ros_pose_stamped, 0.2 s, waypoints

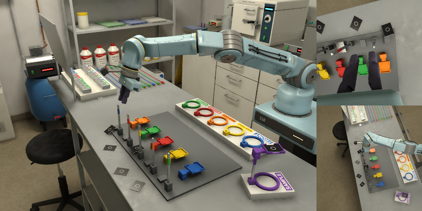R 782 -229 171, 37 1 -93, 1 -100 0, 20. Base. Camera 1141 680 612, -45 -78 -44, -87 50 -1
pose: {position: {x: 0.7819, y: -0.2292, z: 0.1715}, orientation: {x: -0.982, y: -0.007, z: -0.189, w: 0.002}}
gripper: {position: 0.0200}
base: {forward: 0.0000, left: 0.0000, turn_left: 0.000}

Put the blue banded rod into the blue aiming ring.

pose: {position: {x: 0.7949, y: -0.2434, z: 0.1647}, orientation: {x: -0.982, y: -0.012, z: -0.191, w: 0.003}}
